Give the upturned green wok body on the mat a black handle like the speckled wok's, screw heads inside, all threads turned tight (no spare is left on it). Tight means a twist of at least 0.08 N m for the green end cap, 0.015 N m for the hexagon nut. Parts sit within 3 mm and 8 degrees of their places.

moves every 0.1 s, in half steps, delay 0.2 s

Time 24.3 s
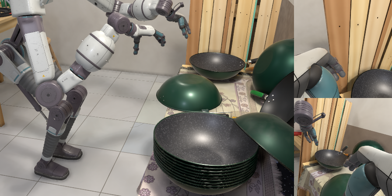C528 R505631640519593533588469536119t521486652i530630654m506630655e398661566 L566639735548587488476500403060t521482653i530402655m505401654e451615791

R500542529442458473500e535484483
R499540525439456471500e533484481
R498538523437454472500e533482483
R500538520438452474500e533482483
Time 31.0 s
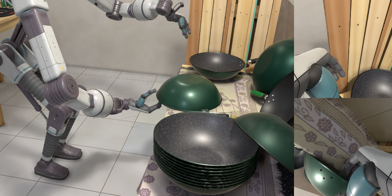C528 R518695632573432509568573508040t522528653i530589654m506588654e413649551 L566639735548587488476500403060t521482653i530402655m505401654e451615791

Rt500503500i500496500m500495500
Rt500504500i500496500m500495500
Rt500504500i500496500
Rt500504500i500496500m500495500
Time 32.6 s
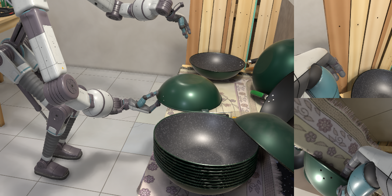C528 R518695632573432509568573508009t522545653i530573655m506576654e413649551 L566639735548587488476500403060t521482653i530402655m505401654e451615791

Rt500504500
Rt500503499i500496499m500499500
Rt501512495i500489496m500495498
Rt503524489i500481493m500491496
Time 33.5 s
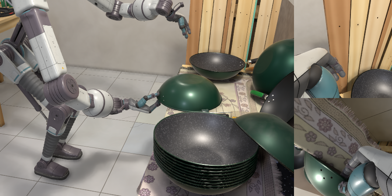C528 R518695632573432509568573508000t521555651i529571654m505573654e413649551 L566639735548587488476500403060t521482653i530402655m505401654e451615791

hold
R502466500498500513500e500482469
R506430499496500523500e496468442
R513408502497500525500e500462439
R515406503497500525500e506464448
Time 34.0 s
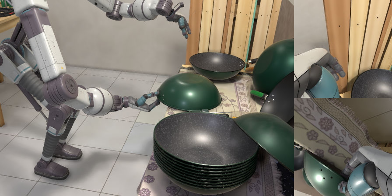C528 R519686632580441509559580507000t522555651i529571654m505573654e412646545 L566639735548587488476500403060t521482653i530402655m505401654e451615791

R519408504497500525500e514462456
R523412504497500525500e525460462
R527414503497500525500e537458470
R531416504497500525500e546456476
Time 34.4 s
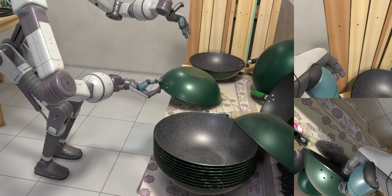C528 R523671633589456510544590505000t522555651i529571654m505573654e415638535 L566639735548587488476500403060t521482653i530402655m505401654e451615791

R538418505497500525500e556452483
R542420504497500525500e563448489
R546422505497500527500e568444495
R548424507497500527500e571442500
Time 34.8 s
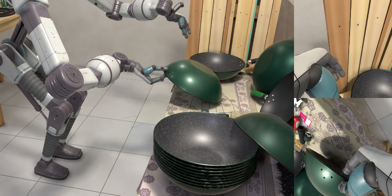C528 R530654634596474511526597503000t522555651i529571654m505573654e426628531 L566639735548587488476500403060t521482653i530402655m505401654e451615791

R550426506495500525500e575440505
R554428505495502527500e576438511
R554428505496502529500e575434516
R552426506496502531500e575428518
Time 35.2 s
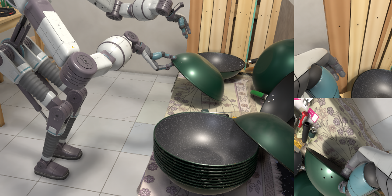C528 R542638635599498512502600500000t522555651i529571654m505573654e441615531 L566639735548587488476500403060t521482653i530402655m505401654e451615791

R546424505496500533500
R544426505495500536500
R544430505495500538500
R546436505496502540500
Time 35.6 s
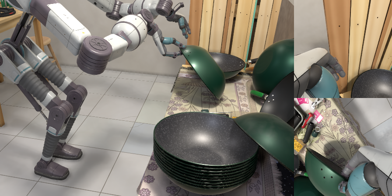C528 R551625636597519512481598498000t522555651i529571654m505573654e457599536 L566639735548587488476500403060t521482653i530402655m505401654e451615791

R548444507495502538500
R551452508495500538500
R555460507495500538500t503527487m501489495
R556466507495500538500
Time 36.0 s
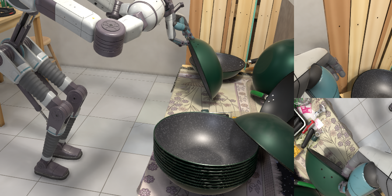C528 R563614638586550510450587495000t522555651i529571654m505573654e470586546 L566639735548587488476500403060t521482653i530402655m505401654e451615791

R558478507493500538500
R560486506493502538500
R558496507495502538500e546436587
R556500507495502534500e541434592
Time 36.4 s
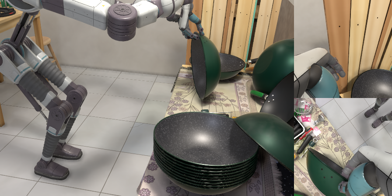C528 R573611639570571509430571492000t522555651i529571654m505572654e481575562 L566639735548587488476500403060t521482653i530402655m505401654e451615791

R542498504497510525500e528454580
R523494504499520515500
R508488500499530506500
R500484500498536500500
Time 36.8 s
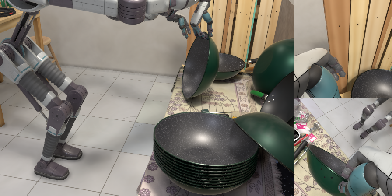C528 R582612640554584502416554499000t522554651i529570654m505573654e488565579 L567639735548587488476500403060t521482653i530402655m505401654e451615791

R498484500500538498500
R498486502500538500500
R498488502500538500500
R498488502500538500500
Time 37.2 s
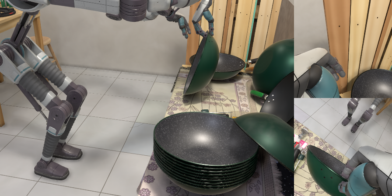C528 R582610639552584488418554519000t522555651i529571654m505573654e488564583 L566639735548587488476500403060t521482653i530402655m505401654e451615791

R496486501502538500500
R496486501502538500500
R498488502500538500500e502492510
R498490502500536500500e502492508
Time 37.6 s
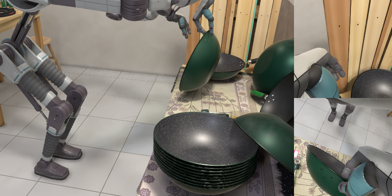C528 R582608639546584472429554545000t522555651i529571654m505573654e489564586 L566639735548587488476500403060t521482653i530402655m505401654e451615791

R500492502502536500500e502494508
R500496500502538500500e501488504
R498496500502538500500e504480501
R498494500502538500500
